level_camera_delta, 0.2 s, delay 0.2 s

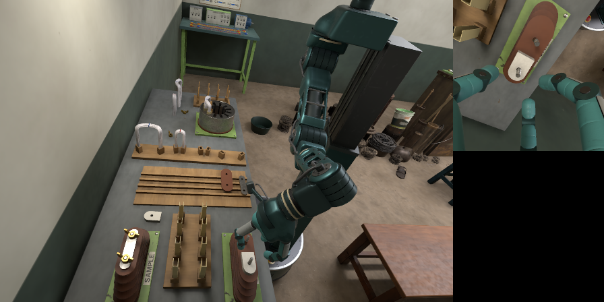R 168 510 271, 0 100 0, 100 0 7, 48, tips 0 -50 153, 21 12 153, -20 11 153. Base. Camera 699, 10 64 76, 99 -16 0

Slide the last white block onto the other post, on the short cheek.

R500500500500500500501t500500500i500500500m499501500 B511500519
